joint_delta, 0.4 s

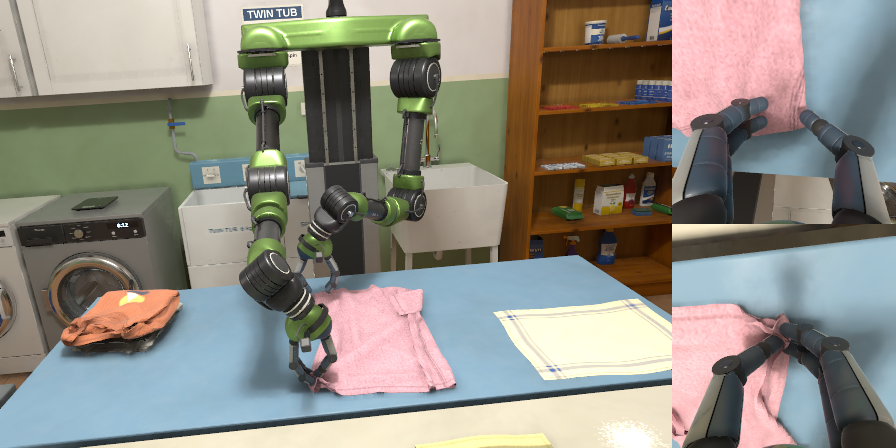R joints 0 47 34 40 -83 84, 717 -149 879, 0 0 -100, 0 -100 0, 0, tips 0 -8 144, 12 4 146, -12 4 146. L joints -43 4 106 28 -82 136, 377 -119 910, 0 1 -100, 1 -100 -1, 35, tips 0 26 146, 12 -25 146, -12 -26 146. Torso joints 678. Base. Camera 1541 -138 1458, -95 6 -31, 8 99 -6

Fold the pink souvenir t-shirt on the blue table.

R500500501500500500500t500525485i500479488m500480489 L501496495502509495501t500500500i500499500m500500500 B500500500
